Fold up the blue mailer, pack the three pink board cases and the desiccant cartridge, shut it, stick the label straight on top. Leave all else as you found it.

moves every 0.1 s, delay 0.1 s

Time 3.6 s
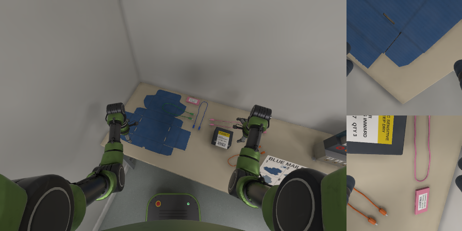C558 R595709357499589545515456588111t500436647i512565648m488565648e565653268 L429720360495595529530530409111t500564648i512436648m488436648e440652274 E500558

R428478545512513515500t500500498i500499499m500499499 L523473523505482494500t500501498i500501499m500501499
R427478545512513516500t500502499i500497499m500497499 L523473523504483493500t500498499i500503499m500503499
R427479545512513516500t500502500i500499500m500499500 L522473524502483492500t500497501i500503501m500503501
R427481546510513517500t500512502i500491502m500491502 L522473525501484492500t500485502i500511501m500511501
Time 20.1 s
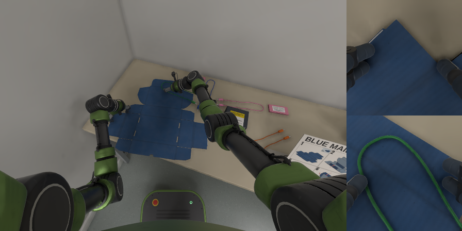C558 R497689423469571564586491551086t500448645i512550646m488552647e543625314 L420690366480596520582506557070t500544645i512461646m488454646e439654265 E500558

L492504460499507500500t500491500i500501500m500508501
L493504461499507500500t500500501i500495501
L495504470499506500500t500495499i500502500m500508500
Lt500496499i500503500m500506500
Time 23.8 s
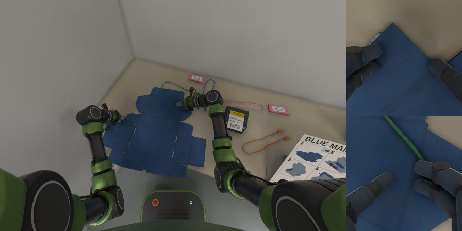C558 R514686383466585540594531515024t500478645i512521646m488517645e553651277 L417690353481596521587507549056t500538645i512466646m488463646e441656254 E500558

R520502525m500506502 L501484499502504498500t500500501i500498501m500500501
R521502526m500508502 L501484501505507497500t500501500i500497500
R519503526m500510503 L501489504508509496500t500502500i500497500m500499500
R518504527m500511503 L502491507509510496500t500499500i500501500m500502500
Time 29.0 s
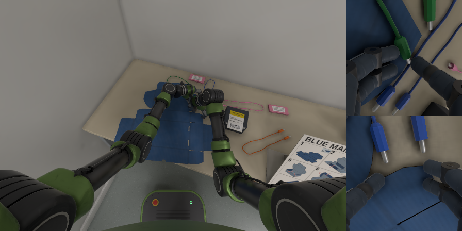C558 R535690369515598510585493447043t500469645i512529647m488528646e551653270 L535688398553582523575442532013t500516646i512486646m488486646e464636299 E500558

R488501473500504500500
R487501474500504501500 Li500498501
R488501475500504501500t500501501m500502501 Lm500498501
R490501480t500500501i500499500m500501501 Li500497501m500497501
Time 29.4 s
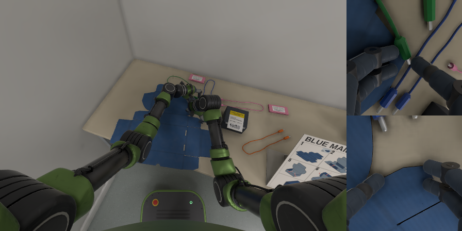C558 R532690362515598510582493443043t500468645i512529647m488528646e551655264 L535688398553582523575442532014t500516646i512485647m488485646e464636300 E500558

Rt500504499i500496499m500498500
R497501493499501500500t500508498i500493499m500494499
Rt500507498i500495499m500496499
Rt500505499i500499500m500497500
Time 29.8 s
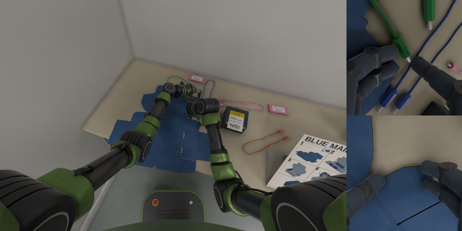C558 R531690360516598510581493442038t500470645i512524646m488526646e551655262 L535688398553582523575442532014t500516646i512485647m488485646e464636300 E500558

Rt500503500i500502500m500500501 Li500498500m500497501
R499501497t500501500i500503500m500501500 Li500498500
R497501491500500500500m500502500 L500499499
R493502484500502500500i500502500 L500497499
R490501478500503500500m500502501
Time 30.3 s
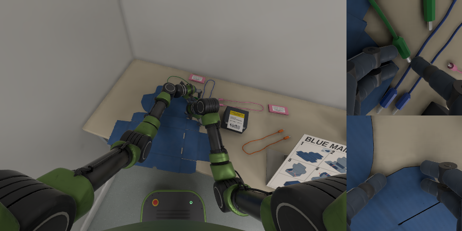C558 R530690359516598509581493441038t500471645i512527646m488526646e552656260 L535688398553582523575442532015t500516646i512484647m488485646e464636300 E500558

R488501475500504500500t500500501m500502501 Li500501500
R488501474500504500500i500501501
R487502474500504500500 L499498499m500501500
R488502474500504500500t500499500
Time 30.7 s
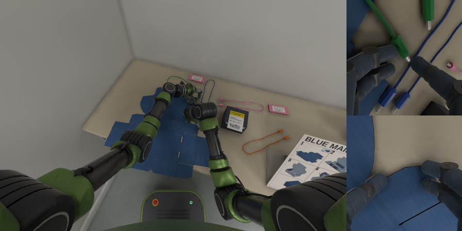C558 R527690352516598509578493438039t500471645i512528646m488527646e552656254 L535688398553582523575442532016t500516646i512484647m488483647e464636300 E500558

R487502475499504501500
R487502474499504500500
R487502475499504500500
R491502480500503500500
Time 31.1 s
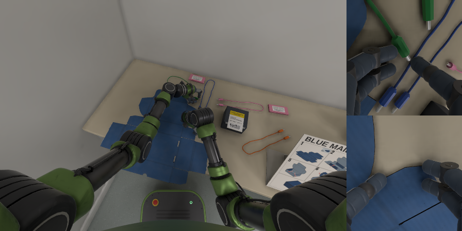C558 R523690345516598508575493434040t500471645i512528647m488527646e553657249 L535687398553582523575442532015t500516646i512484647m488484647e464636300 E500558

hold
hold
Rm500502501 L500499499
R499502498
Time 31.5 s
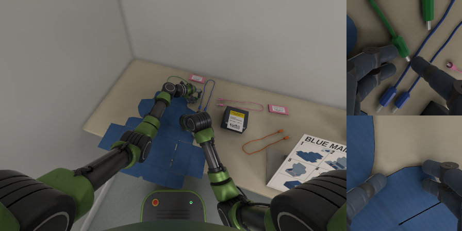C558 R522690341517598508573493433040t500471645i512528647m488527646e554657247 L535687398553582523575442531015t500516646i512484647m488484647e464636300 E500558

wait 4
L499498498
hold
hold
hold
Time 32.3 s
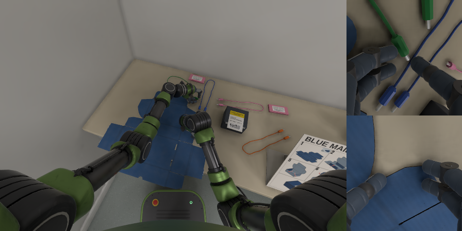C558 R522690341517598508573493433040t500471645i512528647m488527646e554657247 L535687398553582523575442531015t500516646i512484647m488484647e464636299 E500558

hold
R499492498 L495491504506499504500
R499484498 L489483510512498508500
R499483499 L480479521517497512500
R500487499t500499500i500501500m500501500 L471480531519497513500
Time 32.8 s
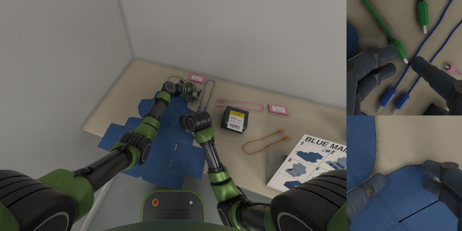C558 R521687341516598508574493433041t500471645i512528647m488528647e554657247 L532684401547582531579445527015t500516646i512484647m488484647e463638297 E500558

L464484539518497512500
L470490532514498509500
hold
hold
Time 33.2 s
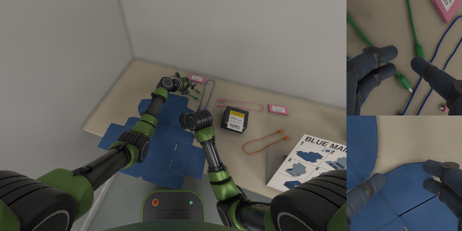C558 R522686341516598508574493433042t500470645i512529647m488529647e554657247 L523680411538581545584449521015t500516646i512484647m488484647e462636300 E500558

hold
hold
R499499500 L480499520508499505500
R498499501499499500500i500499500 L462500541515498510500
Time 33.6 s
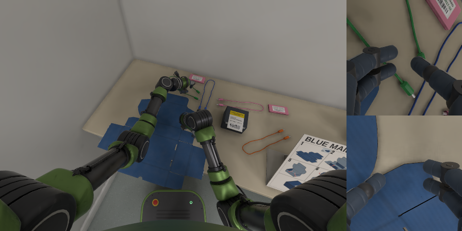C558 R522685341516598508574493433042t500470645i512529647m488529647e553657248 L522680413536580547584450520015t500516646i512484647m488484647e462636300 E500558

R498497502499492500500t500505499i500496499m500496499 L451503553520497513500
R499495504499484500500t500503500i500497500m500497500 L453508551521496513500
R501492508500478501500t500509498i500493499m500493499 L463513538521497513500
R504491511501474502500t500502500i500498500m500498500 L474517526520497513500
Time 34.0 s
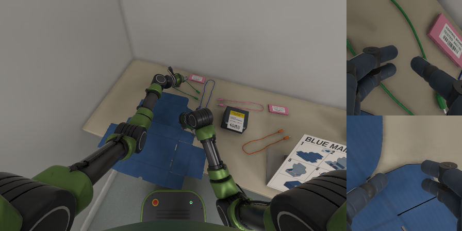C558 R521684342515598509581492442035t500474645i512526646m488526646e553657249 L508682428524573564590458513015t500516646i512484647m488484647e459630307 E500558

R507492517503474503500t500505499i500496499m500496499 L484517514515498510500
R509493522504473504500t500511497i500491498m500491498 L490516506
R510494529506474506500t500501500i500498500m500499500 L486511499
R512494534508475507500t500508498i500492499m500493499 L478506494501499501500
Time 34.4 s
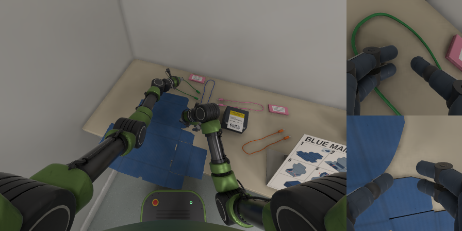C558 R523682348508598515594497467020t500482643i512519645m488519645e552656255 L503687433517566573593465510015t500516646i512484647m488484647e459628310 E500558

R514495539510477509500t500498502i500501501m500501501 L470502491
R515496542512478509500t500506499i500495499m500495499 L467500489
R516497545514481510500t500497502i500501501m500501501 L466499489m500499500
R516498546514483510500t500504499i500495499m500496499 L465499490
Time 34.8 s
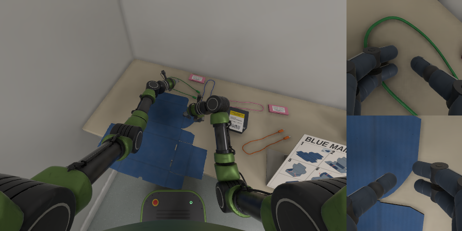C558 R527681361494596527599509491016t500484643i512517645m488517645e554655263 L493688430516566574593465511014t500516646i512484647m488486647e455634305 E500558

R517498547515485510500t500498501i500501501m500501501 L465499490
R517498547515487509500t500505499i500496499m500497499 L467498490
R517499547515489508500t500498501i500501501m500501501 L478489493m500498500
R517500547515490508500t500504499i500496499m500496499 L488480495500501500500m500499500
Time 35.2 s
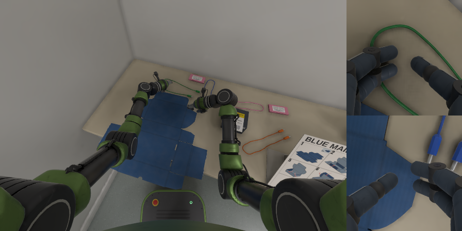C558 R532681376479590539598519509013t500485644i512515645m488516645e556653272 L484687427516566573593465511014t500516646i512484647m488485646e450638300 E500558

R517501546515492508500t500499501i500501501m500501501 L482474489499507502500
R517501546515493508500t500506498i500496499m500496499 L467476477497514503500
R516501546515494508500t500499501i500500501m500501501 L450483466496517504500
R515500544515495507500t500506498i500494498m500495499 L439490460496516504500
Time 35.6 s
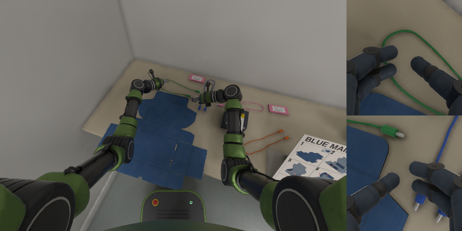C558 R537681391468581550595525520009t500488643i512513645m488514645e560649281 L476680422522567570594467501015t500516646i512484647m488484646e445641296 E500558

R511500532511496505500t500498501i500500501m500501500 L435496457496513504500
R507500518t500496502i500503501m500501501 L434499456496511503500
R503499507 L434501455496509503500
L434503455497508503500
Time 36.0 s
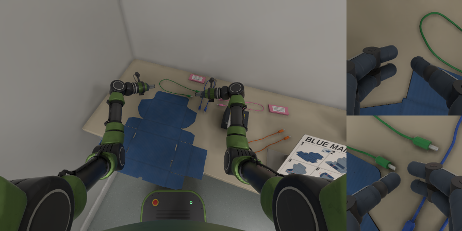C558 R540681399462574556593527526013t500485645i512514646m488515646e562646287 L456680409528571564595471490015t500516646i512484647m488484646e437645289 E500558

L435504455497507503500
L438505458497506502500
L454504468
hold
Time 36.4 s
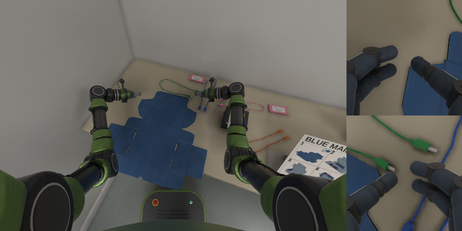C558 R540681400462574556593527526015t500484645i512515646m488516646e563646288 L438681396531573560595473485015t500516646i512484647m488484646e431647283 E500558

hold
hold
hold
hold
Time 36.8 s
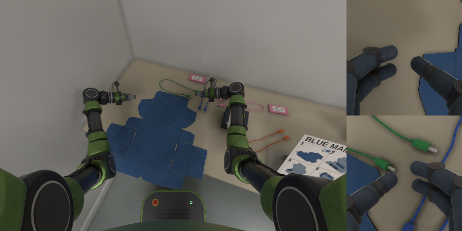C558 R540681400463574556593527526015t500484645i512515646m488516646e562646288 L435682394531574560595473484015t500516646i512484647m488484646e430648282 E500558

B498502498
B493507494
B484515487
B476524479
B468532472
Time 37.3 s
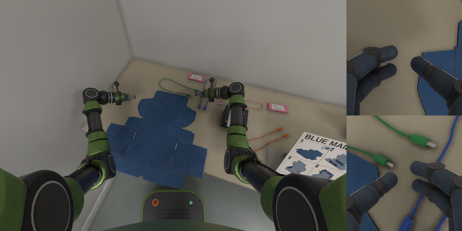C558 R539682399462574556593528526015t500484645i512515646m488516646e560646284 L434682393531574559595473484015t500516646i512484647m488484646e428648279 E500558

B462539467
B457544463
B454548460
B452550458
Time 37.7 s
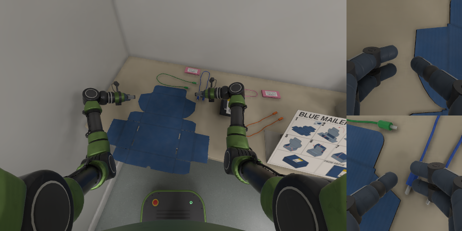C558 R539681400462574556593527526015t500484645i512515646m488516646e561646284 L435681394531574560595473484015t500516646i512484647m488484646e428648281 E500558

B451551457
B452550457
B454547459
B458543463
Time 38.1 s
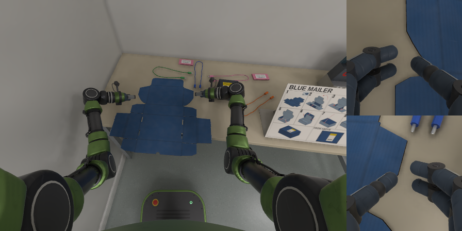C558 R540681400463574556593527526015t500484645i512515646m488516646e561646285 L435681395531574560595473484015t500516646i512484647m488484646e429647281 E500558

B463537468
B469531473
B476523479
B485515486
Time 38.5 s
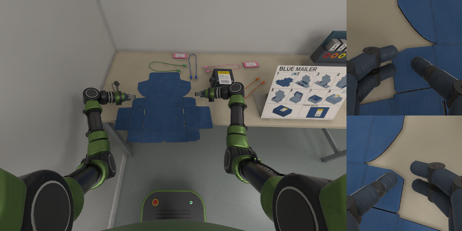C558 R540681401463574556593527526015t500484645i512515646m488516646e563646288 L435682395531574560595473484015t500516646i512484647m488484646e430647283 E500558

B493507494
hold
hold
hold
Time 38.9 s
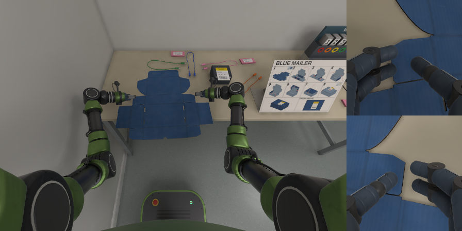C558 R540681400463574556593527526015t500484645i512515646m488516646e563646288 L435682395531574560595473484015t500516646i512484647m488484646e431647283 E500558

hold
hold
hold
hold
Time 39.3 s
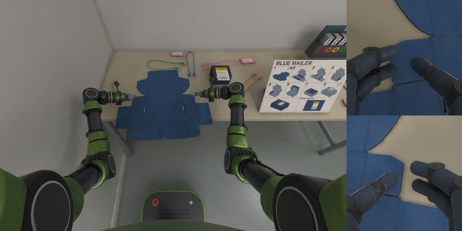C558 R540681400463574556593527526015t500484645i512515646m488516646e563646288 L435681394531574560595473484015t500516646i512484647m488484646e431648282 E500558

hold
hold
hold
hold
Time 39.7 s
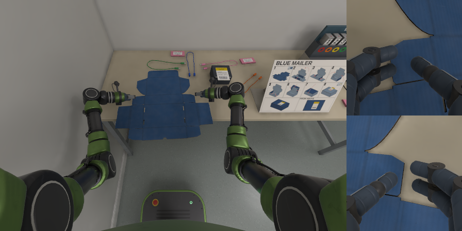C558 R540681400463574556593527526015t500484645i512515646m488516646e562646288 L435681394531574560595473484015t500516646i512484647m488484646e430647282 E500558

R499500499 L500500499
R498502500 L498502499
R497504500 L497504500
R496505501 L496505500
R496505500 L496505500
